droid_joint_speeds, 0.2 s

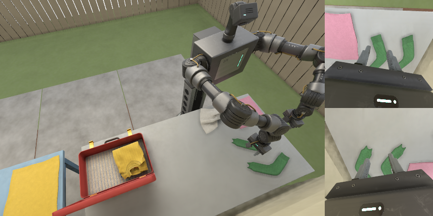R joints 99 10 -118 81 -66 13 72, 575 -121 179, 0 0 -100, -100 0 0, 53. L joints 103 18 -124 90 -60 12 50, 563 186 179, 0 0 -100, 93 -36 0, 47. Torso joints 799. Base. Camera 626 -744 1146, -51 26 -82, 49 87 -3

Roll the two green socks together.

[-0.06, -0.13, -0.15, -0.27, 0.10, 0.08, -0.58, 0.52, -0.09, -0.29, -0.19, -0.51, 0.12, 0.07, -0.83, 0.57, 0.000, 0.000, 0.000, 0.00]
